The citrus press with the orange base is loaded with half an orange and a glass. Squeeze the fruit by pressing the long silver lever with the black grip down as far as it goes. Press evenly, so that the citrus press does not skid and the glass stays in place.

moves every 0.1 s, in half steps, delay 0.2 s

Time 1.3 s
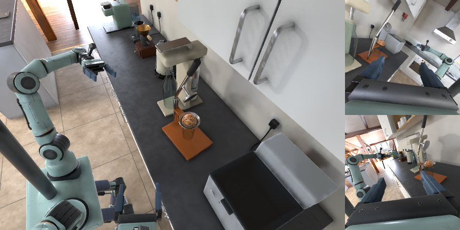C550 R477645300493507600599510506094e406638241 L423644427572507431437465431094e346631402

hold
R500494510500502500500
R503486527500508500500
R507472553501516498500
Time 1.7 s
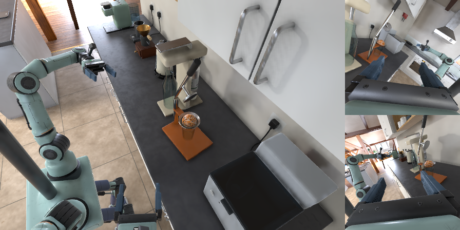C550 R477644300493507600599510506094e406638241 L423644427572507431437465431094e346631402

R512456578499524497500
R514444600501528496500
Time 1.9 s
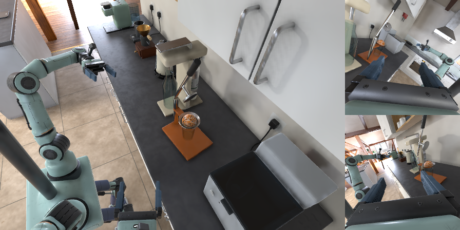C550 R478643304497507600599510503094e405637241 L423644427572507431437465431094e346631402

R518438612501532496500
R519436617501534496500
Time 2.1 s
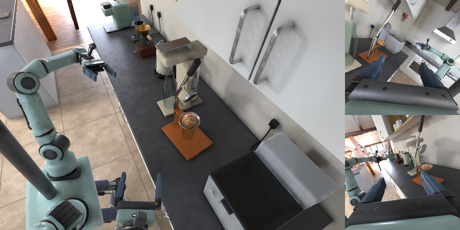C550 R479638311504507600599509495094e402636242 L423644427572507431437465431094e346631402

R520436618501536496500
R523436618501538496500
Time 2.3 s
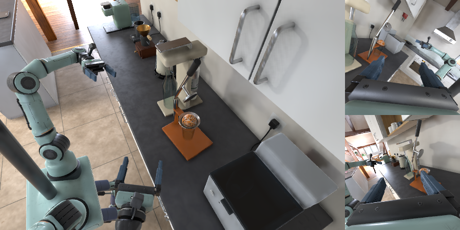C550 R480633321514507599599508486094e400635244 L423644427572507431437465431094e346631402

R525436619502538494500
R528436619502538494500
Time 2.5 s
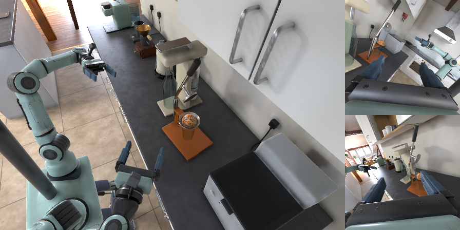C550 R482628330524507597597507476094e399633246 L423644427572507431437465431094e346631402

R529436620502538494500
R532436619503540495500
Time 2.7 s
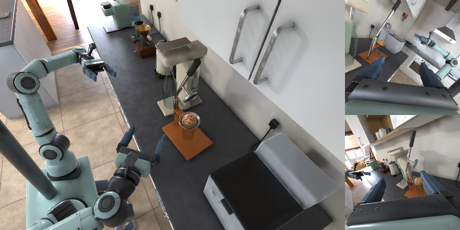C550 R484623340534506594594505466094e399632250 L423644427572507431437465431094e346631402

R533438618503540495500
R531442604503536495500
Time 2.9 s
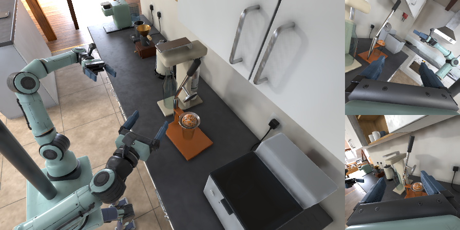C550 R487618350544506590590504456094e401629255 L423644427572507431437465431094e346631402

R526452586502530497500
R523460569502524497500
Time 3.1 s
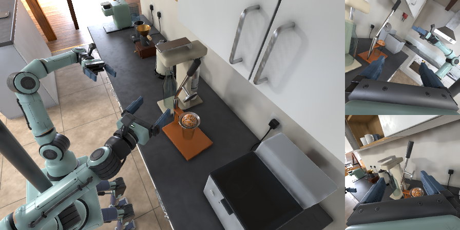C550 R489613359553505584584503446094e402626262 L423644427572507431437465431094e346631402

R521466561502520497500
R519468557502520497500
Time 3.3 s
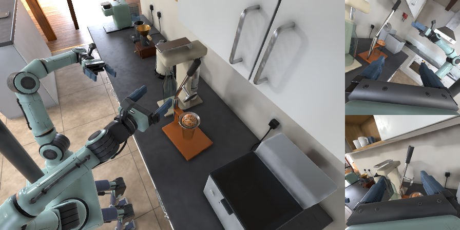C550 R491610365560504580580502440094e402624269 L423644427572507431437465431094e346631402

R521470558501520498500
R521472558499520497500
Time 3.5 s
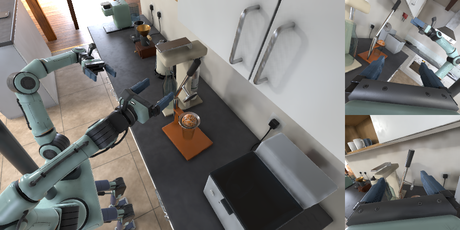C550 R493607370564503577577502436094e401623276 L423644427572507431437465431094e346631402

R521476561499518497500
R525472566499522497500
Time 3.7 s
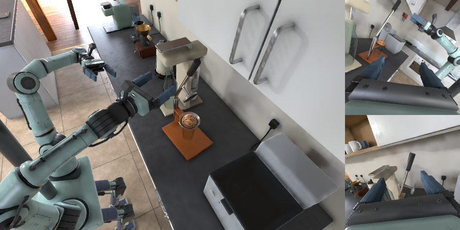C550 R494604374569502573573502431094e399622284 L423644427572507431437465431094e346631402

R530466576501526496500
R532466580499528497500
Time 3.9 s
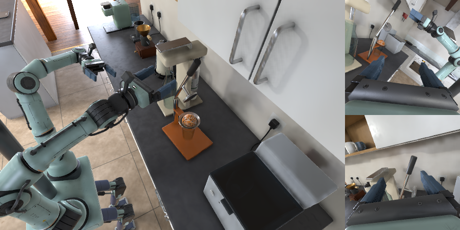C550 R496602379572501569569501428094e397622294 L423644427572507431437465430094e346631402

R529476574499524497500
R522488552
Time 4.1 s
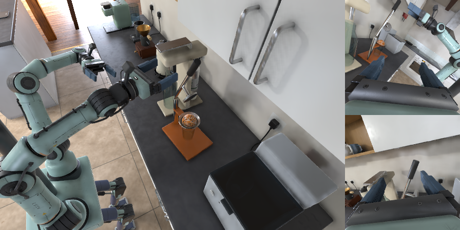C550 R499598385578500563563500422094e396624308 L423644427572507431437466430094e346631402

R513494526501508498500
hold
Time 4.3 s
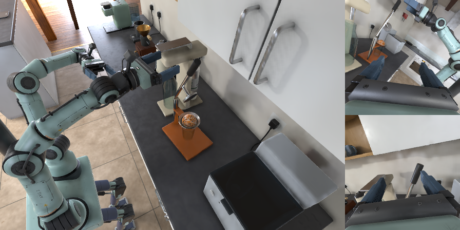C550 R501597391581500558558500419094e396627318 L423645427572507431437465431094e346631402

hold
hold
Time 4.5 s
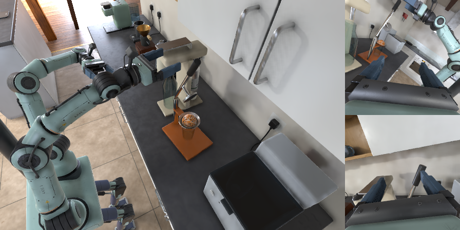C550 R501597392582500557557500418094e397628320 L423644427572507431437465431094e346631402

hold
R511500505500500500460
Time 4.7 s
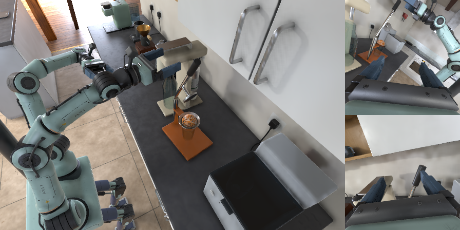C550 R501597392582500557557500418094e397628321 L423644427572507431437465431094e346631402

R523500513499500502460e522512525
R535502519499500502460e537520538
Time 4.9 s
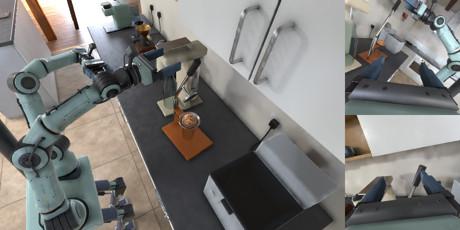C550 R502597392582500557557500418073e397628321 L423644427572507431437465431094e346631402

R542504527499500502460e545526543
R551502528500500500460e559532545
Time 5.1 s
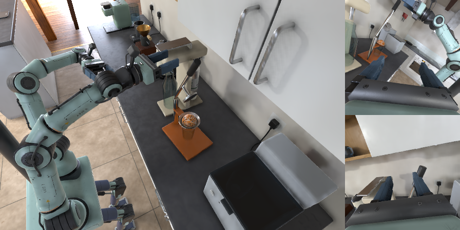C550 R504596394582500557557500418042e400630324 L423644427572507431437465431094e346631402

R554502530500500500486e570536546
R563506529
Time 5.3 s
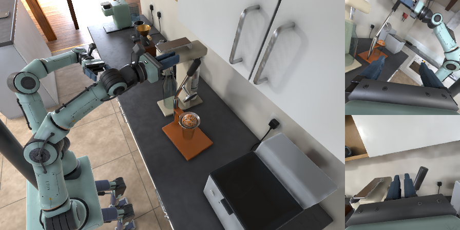C550 R508597396582501557557500418000e404632327 L423644427572507431437465431094e346631402

R566512524499500502500
R566516507
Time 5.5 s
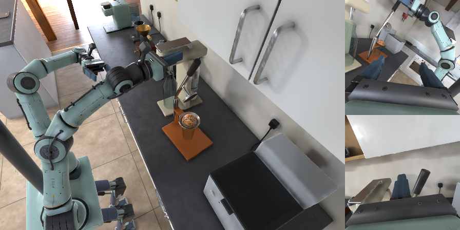C550 R513597398582501557557500418000e410635331 L423644427572507431437465431094e346631402

R561520489499500502500
R553522473498500503500
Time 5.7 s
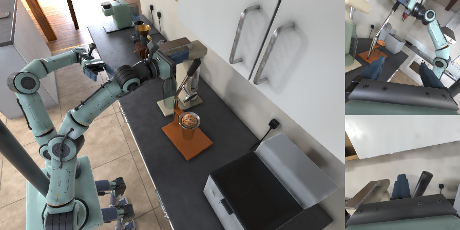C550 R518598400582502557557500418000e417638333 L423644427572507431437465431094e346631402

R544526460
R542532449495500507500
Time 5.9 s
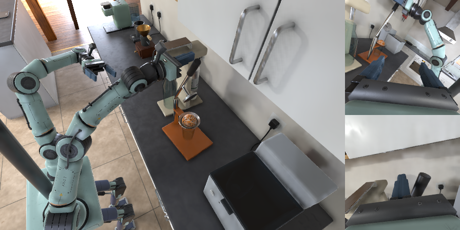C550 R523600398582502557557500418000e421639332 L423644427572507431437465431094e346631402

R546542437493500510500
R550552430491500513500
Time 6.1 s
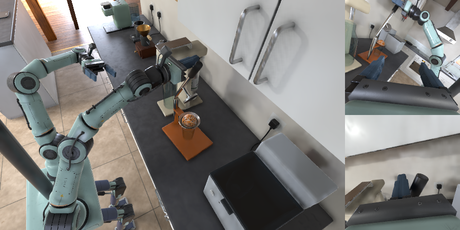C550 R526602394582504557557500418000e422638330 L423644427572507431437465431094e346631402

R553564423490500515500
R552574424490500515500
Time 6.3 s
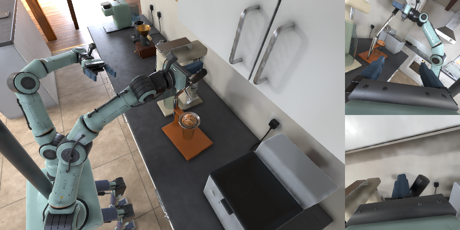C550 R530606389582508557557500418000e423637327 L423644427572507431437465431094e346631402

R549584425490500515500
R546592430489500516500
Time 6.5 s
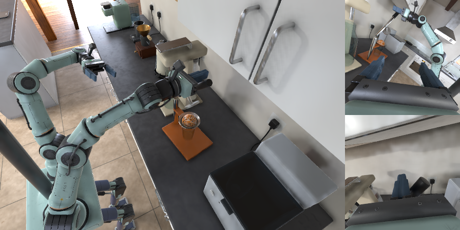C550 R535612383582513556557500418000e424635323 L423644427572507431437465431094e346631402

R543596435489500516500
R538600441489500516500
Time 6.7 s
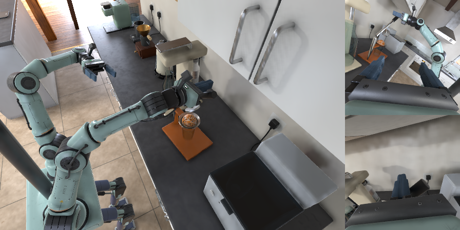C550 R539619377581518556557500418000e425634320 L423644427572507431437465431094e346631402

R531600451490498515500
R526592459491500513500
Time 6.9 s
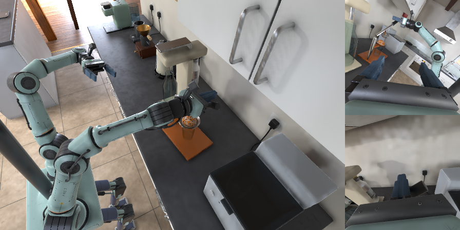C550 R542627372580524555557500418000e426634317 L423644427572507431437465431094e346631402

R520582468492500512500
R515568479493500510500
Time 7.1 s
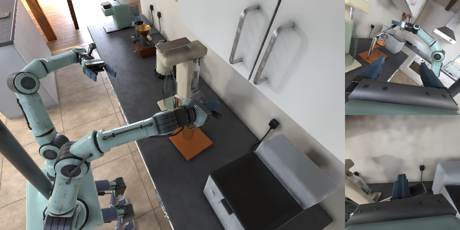C550 R544635368579528555557500418000e428633315 L423644427572507431437465431094e346631402

R511558484494500508500
R507546490
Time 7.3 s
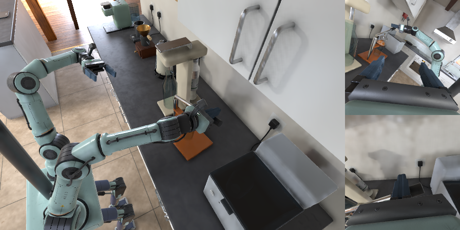C550 R546641366578531554557500418000e429633314 L423644427572507431437465431094e346631402

R503538495
R503530499
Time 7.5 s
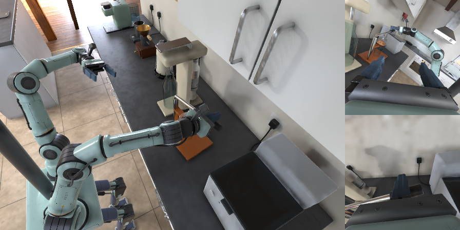C550 R547645365577534554557500418000e429634314 L423644427572507431437465431094e346631402

R502526501
R502522501
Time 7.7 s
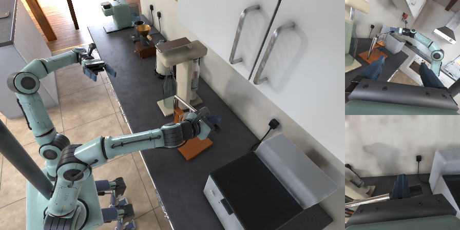C550 R547647365577534554557500418000e429633313 L423644427572507431437465431094e346631402

hold
hold
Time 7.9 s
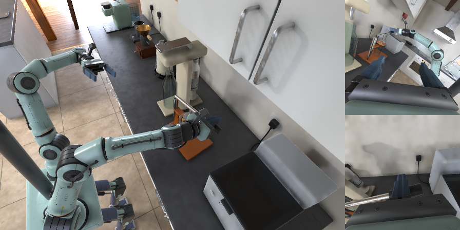C550 R547648365578533554557500418000e429633313 L423644427572507431437466431094e346631402

hold
R502516504
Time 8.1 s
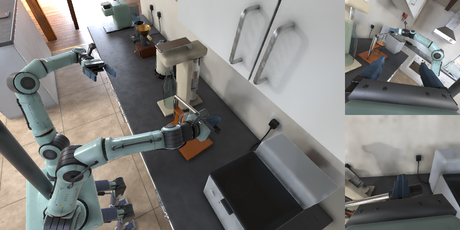C550 R547648365578533554557500418000e429633313 L423644427572507431437466431094e346631402

R502518504
R502522504
